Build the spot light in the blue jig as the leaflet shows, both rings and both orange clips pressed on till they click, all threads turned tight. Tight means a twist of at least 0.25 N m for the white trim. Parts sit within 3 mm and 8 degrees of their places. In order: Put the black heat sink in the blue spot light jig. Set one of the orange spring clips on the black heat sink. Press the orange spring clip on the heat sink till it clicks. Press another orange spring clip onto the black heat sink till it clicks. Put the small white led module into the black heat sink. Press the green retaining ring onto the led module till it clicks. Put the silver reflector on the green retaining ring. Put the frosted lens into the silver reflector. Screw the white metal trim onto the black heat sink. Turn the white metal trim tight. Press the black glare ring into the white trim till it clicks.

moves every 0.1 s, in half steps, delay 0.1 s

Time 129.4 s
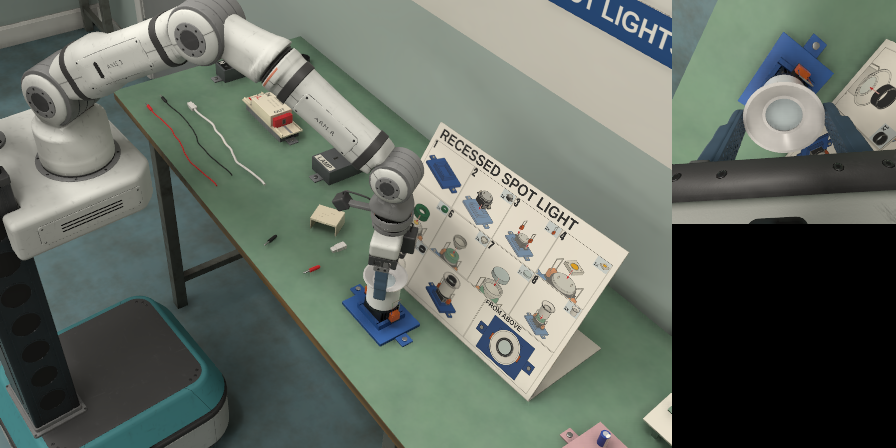C543 R531753484500600500525500597077e456652521

hold
R502506501502500501510
R502506501502500501508
hold
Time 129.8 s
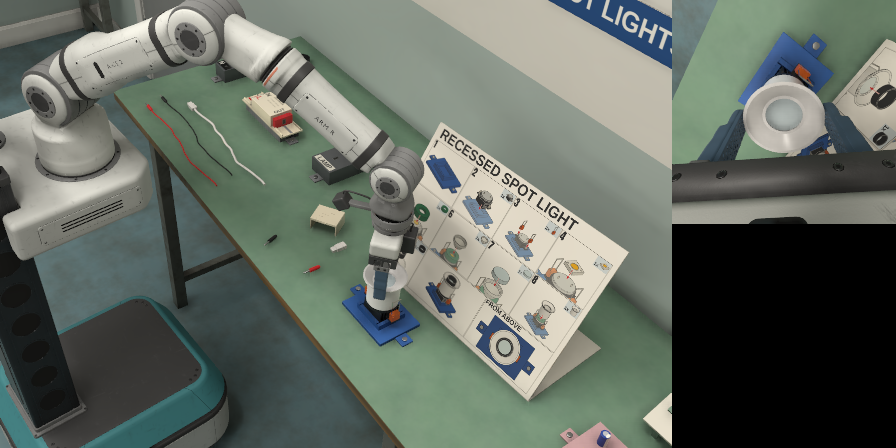C543 R531753484500600500525500597078e456653521

hold
R500500500501496498500
R498498499501472498500
R498498499500444500500
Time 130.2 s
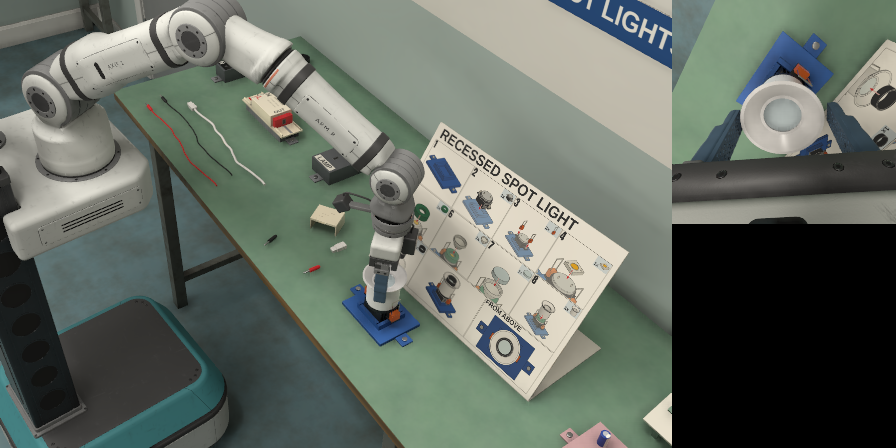C543 R531754484500600500518500598085e456653521

R500500500500418500500
R499500502500400500500
R500500500500390500500
R500498500500388500500
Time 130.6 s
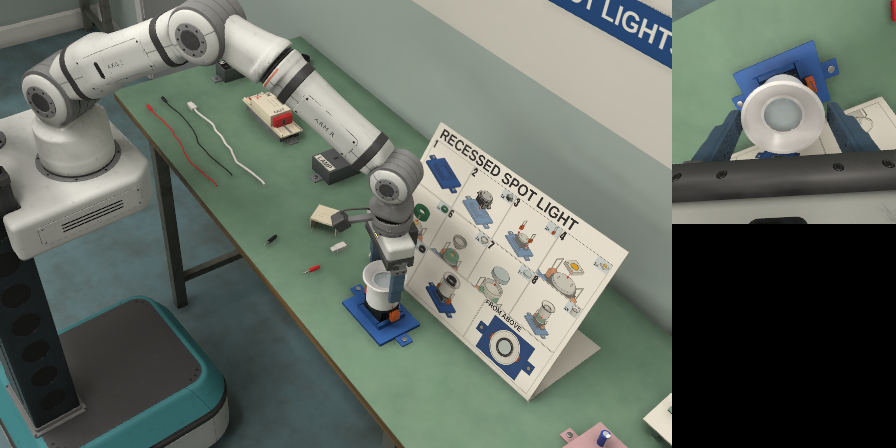C543 R531754484500600500461500592085e456653521

R500498500500388500500
R500498500500388500500
R500500500500388500500
R500500500499388502500
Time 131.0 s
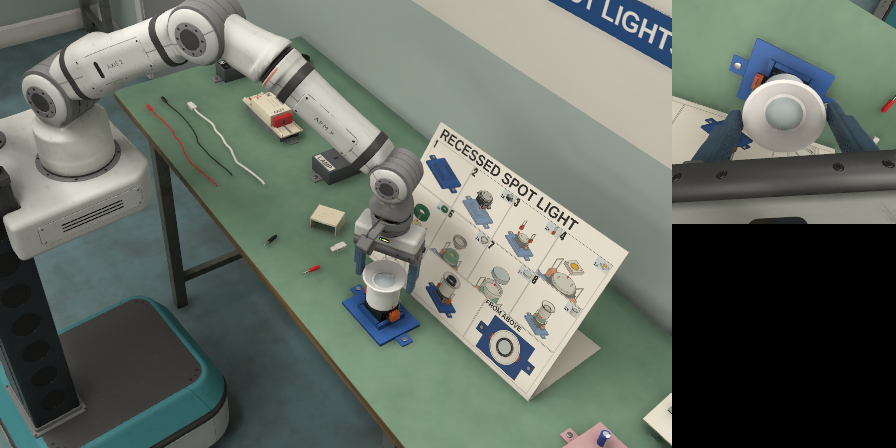C543 R531754484501600500403501525085e456652521

R500500500499388502500
R500498500502388501500
R498498499502388501500
R498498499500388500500
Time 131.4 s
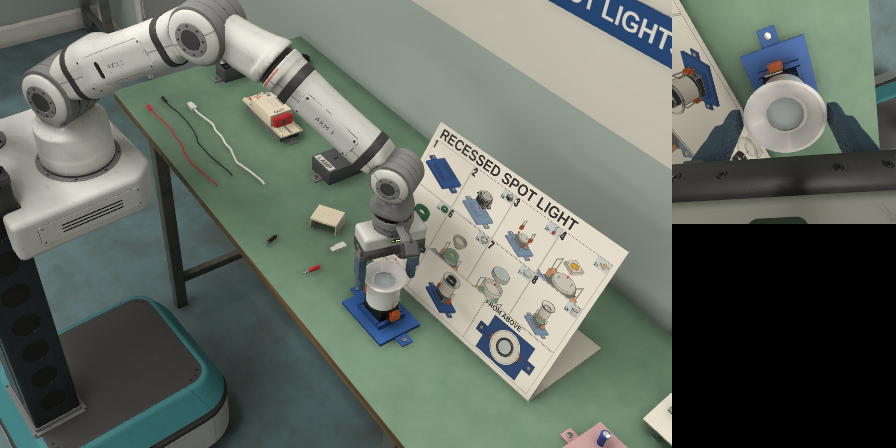C543 R531753484500600501410500456085e456653521

R500500500500388500500
R502500501500388500500
R500500500500390500500
R500498500500388500500
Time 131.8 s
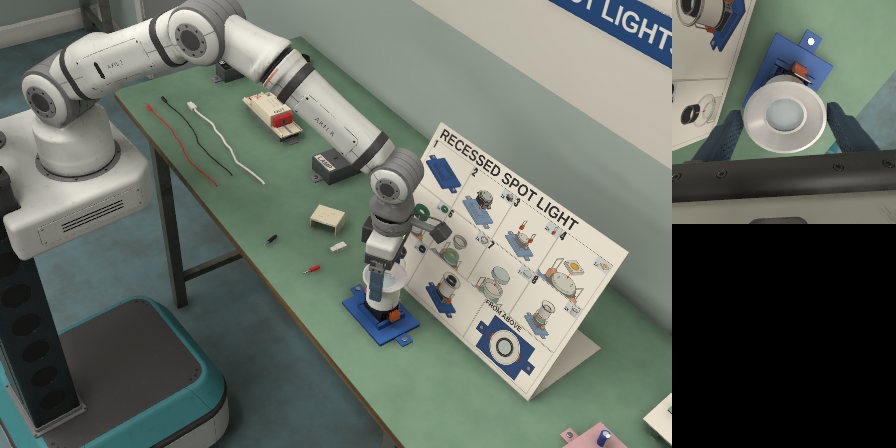C543 R531753484500600500471500404085e456653521

R500498500500388500500
R500498500500388500500
R500500500500388500500
R500498500500392500500
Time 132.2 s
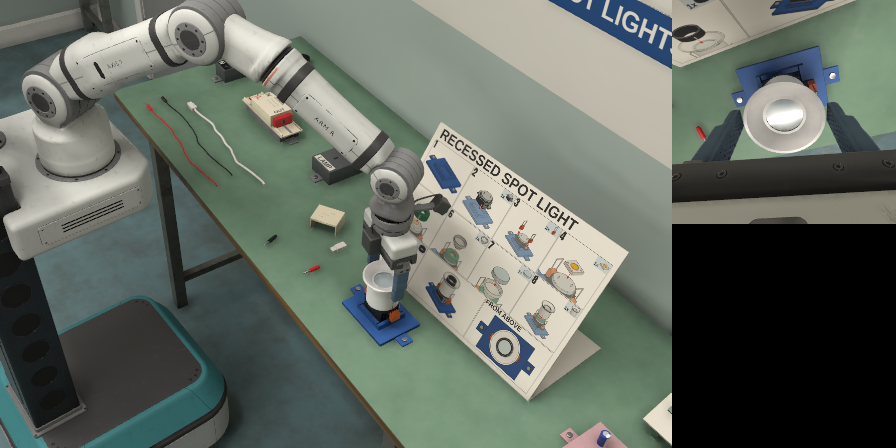C543 R531753484500600500558500418085e456652521

R500500500500406500500
R500498500500428500495
R500500500500458500500
R500500500
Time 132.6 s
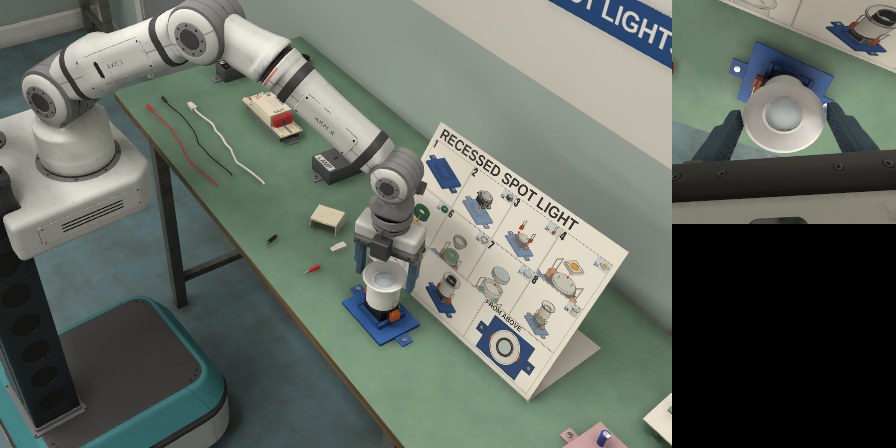C543 R531753484500600500590500457084e456652521

R500500500500498500495
hold
R500498500500500500495
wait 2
R500500500500506500500
R500502500500536500500
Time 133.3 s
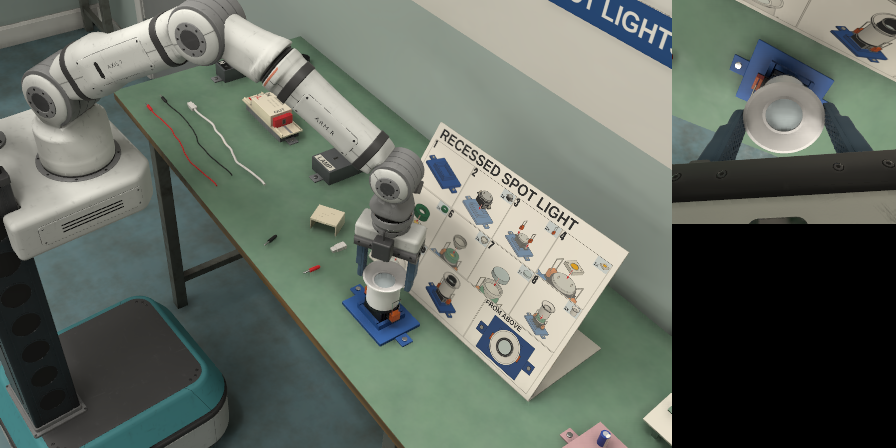C543 R531753484500600500592500460077e456652521

R500504500500568500500
R500504500500596500500
R500504500500612500500
R499504502500620500500
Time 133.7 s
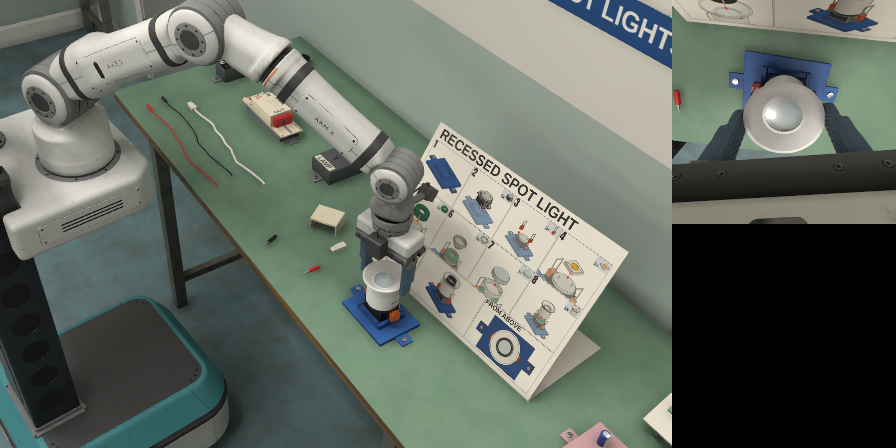C543 R531753484500600500567500425077e456652521

R499504502500622500500
R499504502500622500500
R499504502500622500500
R499504502500622500500
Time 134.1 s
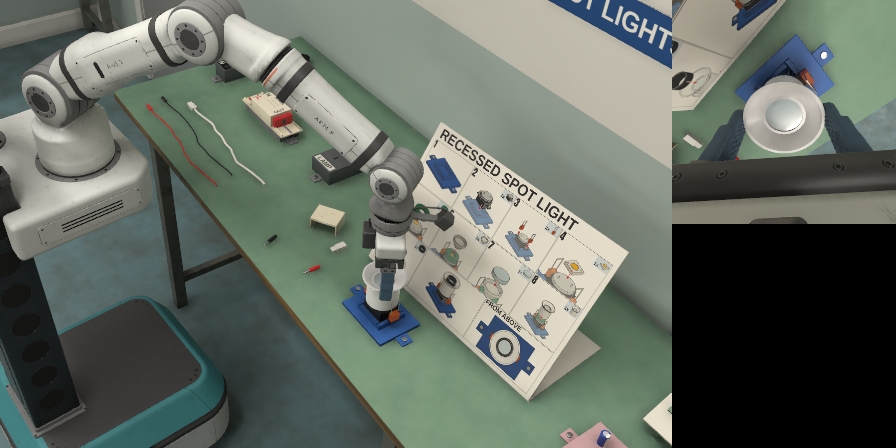C543 R531753484501600500475500403077e456652521

R499504502502620501500
R499506502502620501500
R499506502500622500500
R501504504500622500500
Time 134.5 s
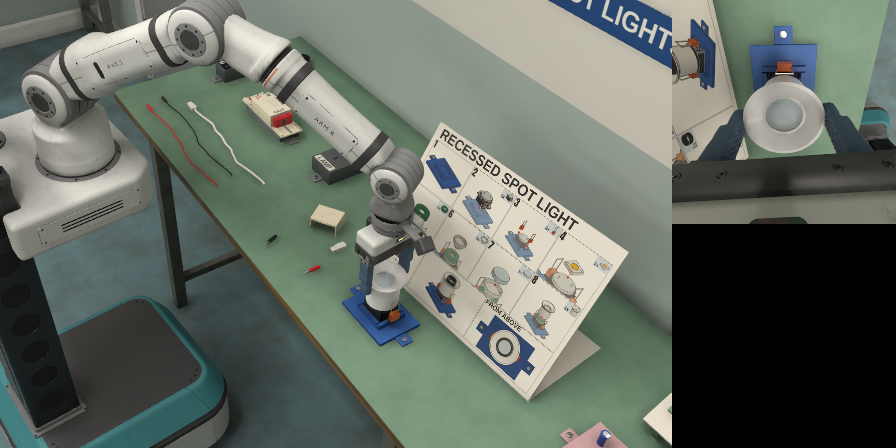C543 R531753484500600500415500447077e456653521

R501504504500622500500
R501506503500622500500
R499506502501618498500
R499506502501606498500
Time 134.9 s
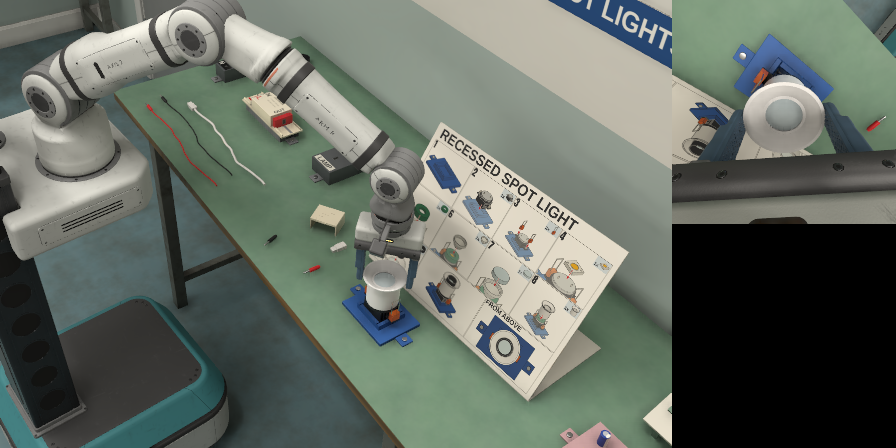C543 R531753484500600500409500542077e456653521

R501506503500592500500
R501506503500576500500
R501506503500566500500
R499506502500560500500
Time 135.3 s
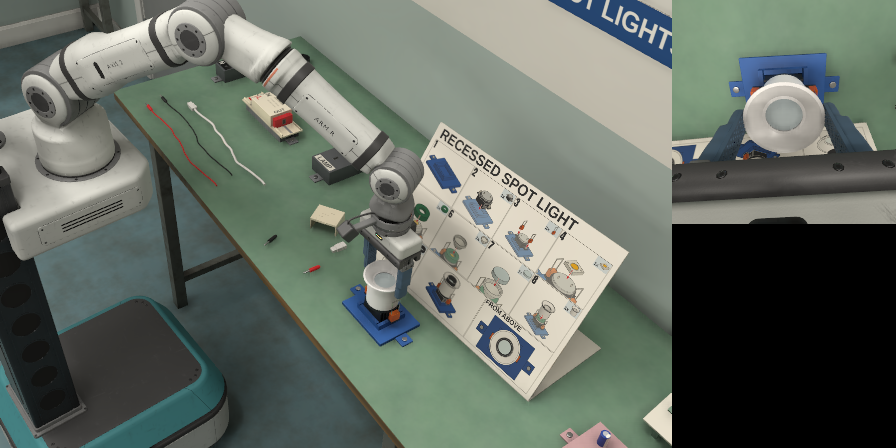C543 R531753484500600500446500584077e456652521

R499506502500556500500
R499506502502538501500
R500504500
hold
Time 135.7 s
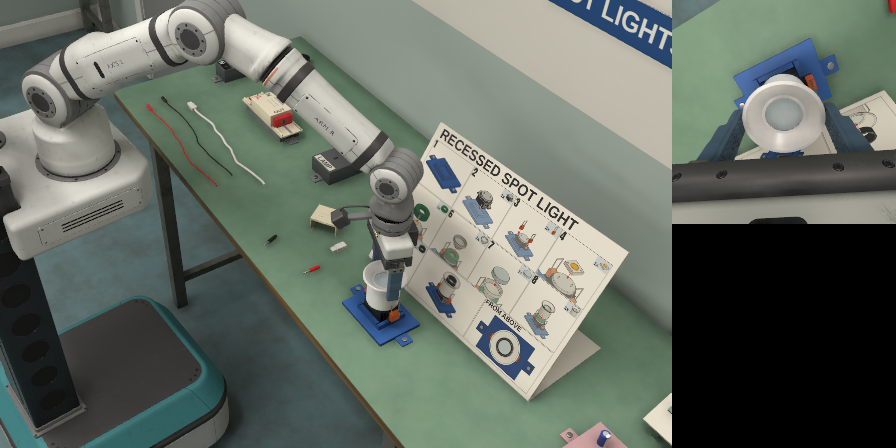C543 R531754484501600500478500598078e456652521

hold
R500502500500504500510
hold
hold
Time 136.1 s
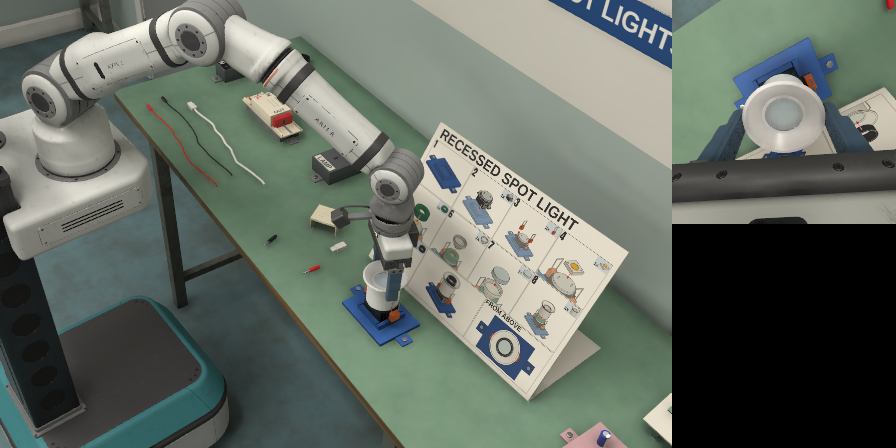C543 R531754484500600500480500598085e457653521

hold
hold
hold
R499480502500500500469
R498462506
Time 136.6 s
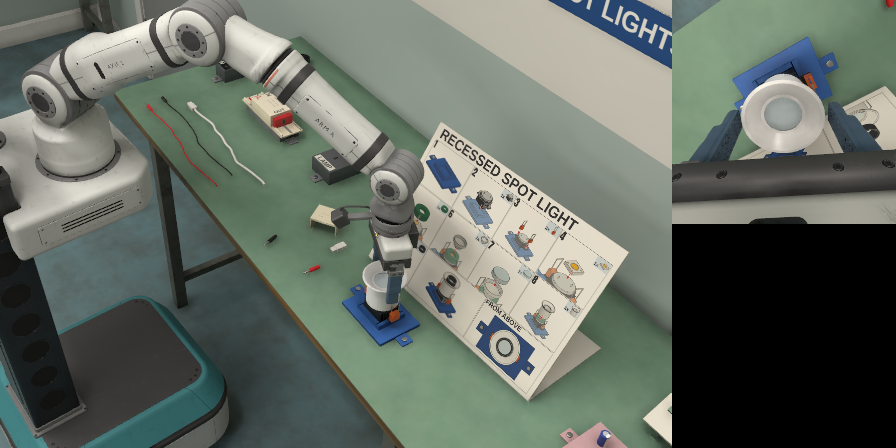C543 R531754484500600500481500598087e457653521

R492450531500498500500
R486456563500496500500
R481472597500490500500
R476490618500484500500
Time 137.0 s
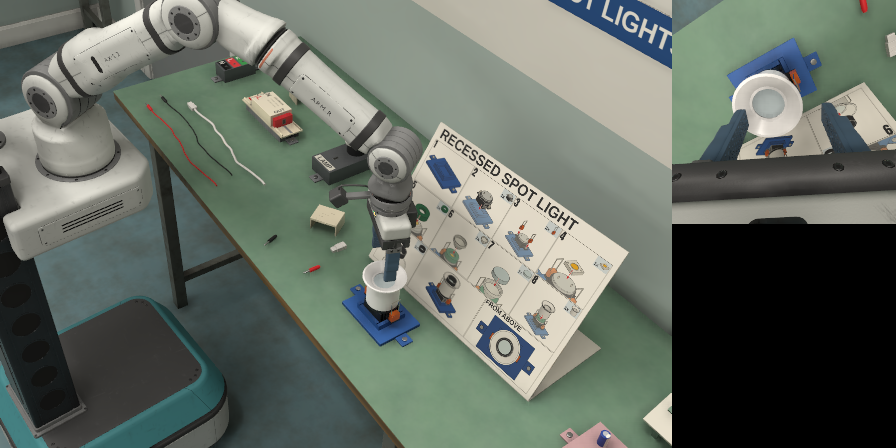C543 R530744493501600500479500598065e452643529

R473500628500478500500
R472500630500472500500
R472498630502464501500
R472498630501460503500
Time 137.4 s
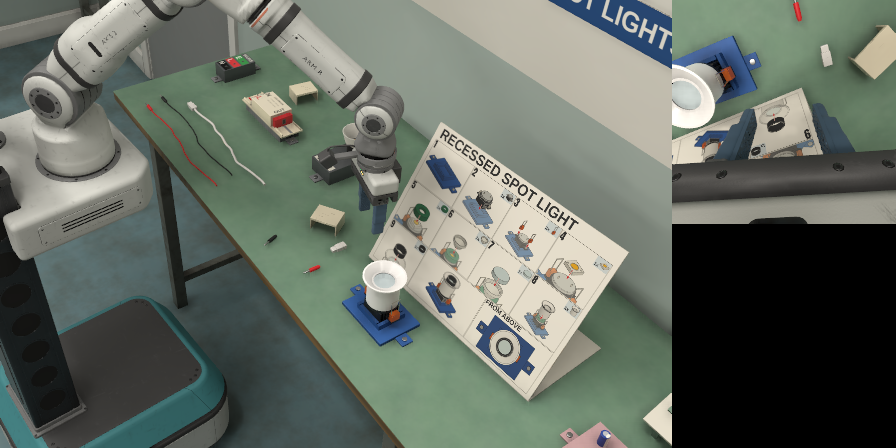C543 R525744516501600500465501594056e448635539

R472500630501460503500
R472500630500460500500
R473500628500458500500
R473500628502458501500
